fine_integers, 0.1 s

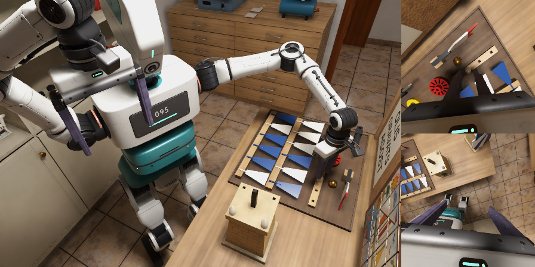R 331 -171 516, 0 0 -100, 0 -100 0, 128. L 493 430 72, 0 0 -100, -7 -100 0, 34. Base. Camera 776 -234 888, -62 36 -69, 56 82 -8
33093,-17122,51628,-31415,3,-6,12800,49291,43002,7248,-31387,1165,8,3446,0,0,0

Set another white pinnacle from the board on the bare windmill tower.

33095,-17135,51628,-31413,3,-3,12800,49291,43002,6148,-31385,1165,13,3446,-19,1,-1
